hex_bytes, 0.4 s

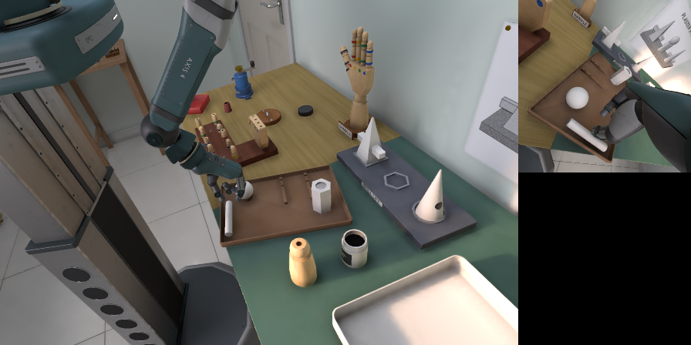R -163 531 544, -9 99 -6, 100 9 0, 12, tips 15 27 124, 15 66 125, 7 43 74. Camera 602, -11 65 76, 99 17 0

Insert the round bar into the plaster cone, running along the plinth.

7A65E886C82F8378F5DEE800800800800800800800800800
